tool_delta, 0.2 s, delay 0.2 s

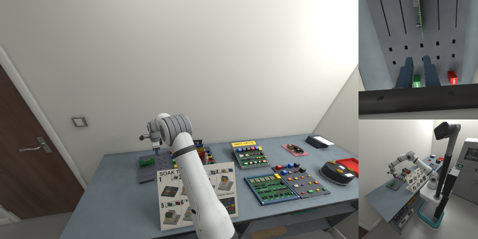R -163 634 638, 0 100 1, -24 -1 97, 16. Base. Camera 791, 0 49 87, 100 0 0

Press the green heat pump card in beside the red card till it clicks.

R575509527500500495500 B500500500
